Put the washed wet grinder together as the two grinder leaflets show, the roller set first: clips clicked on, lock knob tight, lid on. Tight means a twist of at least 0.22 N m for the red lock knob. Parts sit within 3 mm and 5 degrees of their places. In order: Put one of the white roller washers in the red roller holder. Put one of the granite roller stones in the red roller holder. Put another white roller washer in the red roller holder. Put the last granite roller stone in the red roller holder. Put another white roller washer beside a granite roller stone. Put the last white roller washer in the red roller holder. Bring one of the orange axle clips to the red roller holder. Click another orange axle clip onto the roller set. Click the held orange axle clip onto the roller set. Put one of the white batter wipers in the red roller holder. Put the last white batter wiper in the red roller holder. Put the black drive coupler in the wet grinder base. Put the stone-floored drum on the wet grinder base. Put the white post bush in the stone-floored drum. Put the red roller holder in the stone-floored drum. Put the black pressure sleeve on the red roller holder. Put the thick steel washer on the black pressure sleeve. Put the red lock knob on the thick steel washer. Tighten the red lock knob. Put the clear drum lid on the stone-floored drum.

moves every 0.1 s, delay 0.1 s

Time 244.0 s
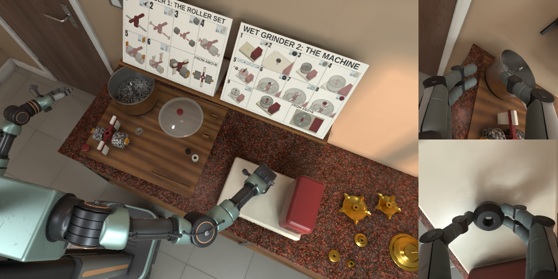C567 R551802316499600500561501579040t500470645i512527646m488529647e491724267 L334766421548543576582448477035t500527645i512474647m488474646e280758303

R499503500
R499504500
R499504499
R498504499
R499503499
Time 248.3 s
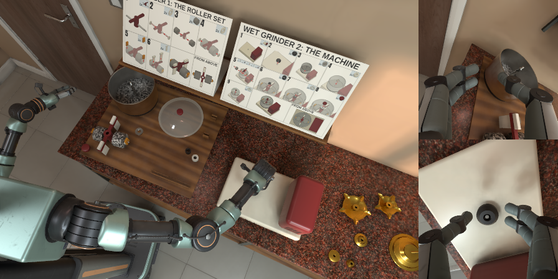C567 R546794321496600504563500577046t500468645i512531647m488532646e493721264 L339768426549544575584452474027t500522644i512479646m488477646e286760306

R470497537507506506500t500505499i500496499m500496499 L536512528501506508500t500504501i500497501m500499501
R468497538507507507500t500503500i500497500m500497500 L538513529500507510500t500504501
R468497538507507507500t500504500i500496500m500496500 L538513528500508510500
R467497539507507506500i500497501m500496501 L537513527500508510500
R466497538507507506500t500504500i500497500m500497500 L533513524499507510500
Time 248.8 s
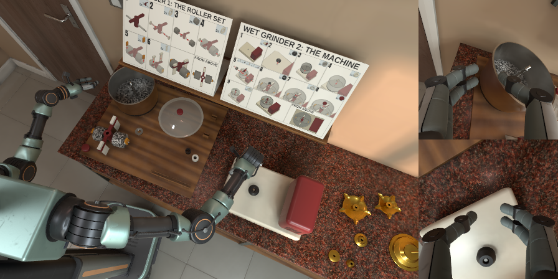C567 R530793342486598517573499569035t500474645i512526646m488527646e489727269 L360776442551552569586467462031t500524645i512477647m488477647e310758323

R467497537507507506500t500510497i500493498m500493498 L528511519499505509500
R466496539507507507500t500499500i500499500m500499500 L522508514499504507500
R467496538506507506500t500497501 L514506509499503505500
R467496537506507506500 L506502504
R466496537506506506500
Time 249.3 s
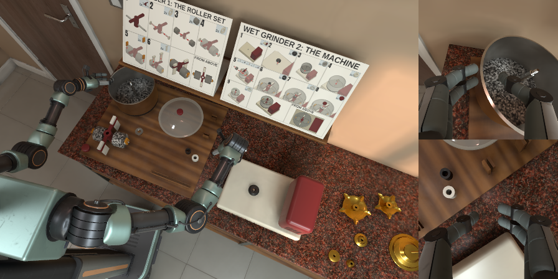C567 R512792364478593531581500558030t500476645i512523646m488523646e483734277 L373782451549560563586478455031t500525645i512477647m488477647e322749336

R465495536506506506500t500499500 L498499498500500500500
R465494536506507506500
R465493537506508506500 L499499499
R466493535506507506500
R464492536506507506500
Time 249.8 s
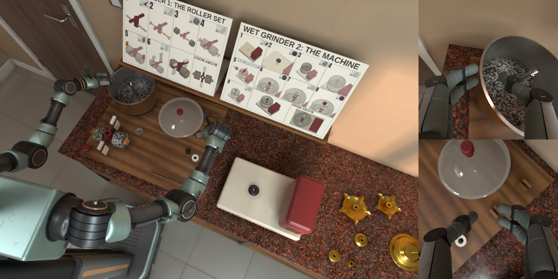C567 R493790385472585544588505547031t500475645i512523647m488524647e474741287 L373782451548560563586478455031t500525645i512477647m488477647e323749336

R464491534505508506500
R463490534506508506500
R462489534506508506500
R463490532505508506500
R462489533506508506500
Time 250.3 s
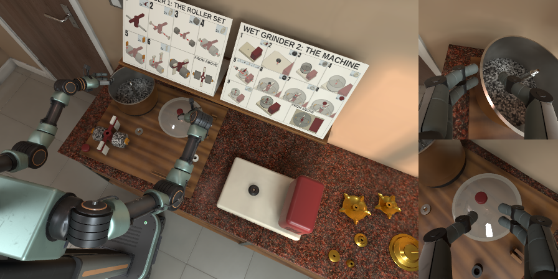C567 R473785405470577556593511534031t500475645i512523647m488524647e462746297 L373782451548560563586478455031t500525645i512477647m488477647e323749336

R461489532506508505500
R460489530506508505500
R460490529506508505500
R458491530506508505500
R458494528505509504500
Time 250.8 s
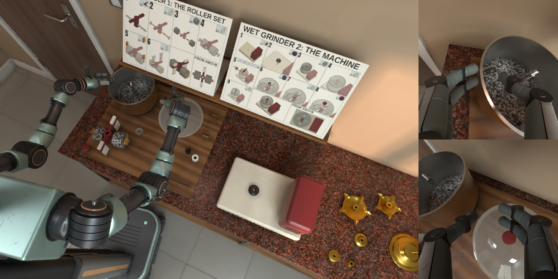C567 R451780423472567569596518521031t500475645i512523647m488524647e446749306 L372782451548560563586478455031t500525645i512477647m488477647e323749336

R459498526505509504500
R463502522504508503500
R469504518503507501500
R475504514502505501500
R484503509501503501500
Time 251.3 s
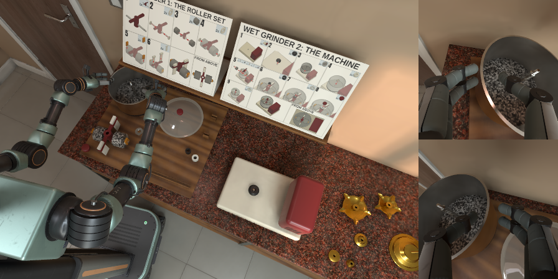C567 R432780435479561576597522509031t500475645i512523647m488524647e428748312 L372782451549560563586478455031t500525645i512477647m488477647e323749336

R491502504501502500500
hold
hold
hold
hold
hold
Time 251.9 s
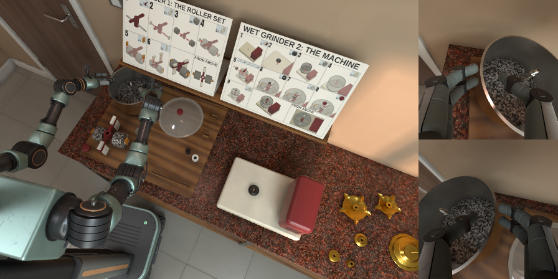C567 R428781438481560578597522506031t500475645i512523647m488524647e425748314 L372782451549560563586478455031t500525645i512477647m488477647e323749336

R501499499
R501499498
L500498499
hold
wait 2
R500507500499501500500 L500507499
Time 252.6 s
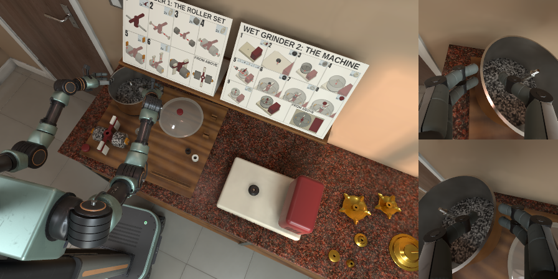C567 R428781438481560578597522506031t500475645i512523647m488524647e425748314 L372782451549560563586478455031t500525645i512477647m488477647e323749336

R500515501 L499515499
R500516500 L499516499
R501515499 L499514499
R500513499 L500513498
R500511499 L500511498
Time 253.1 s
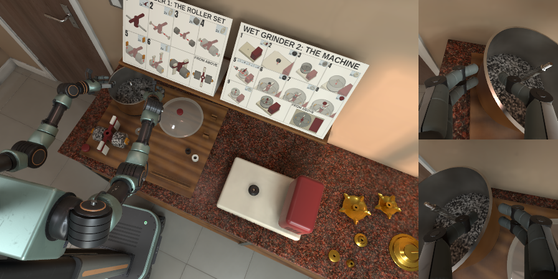C567 R428789439482561577597523505031t500475645i512523647m488524647e425747314 L372789451549560563586478455031t500525645i512477647m488477647e323749337

R500507499 L500506499
L499501499
hold
hold
R499498498
hold
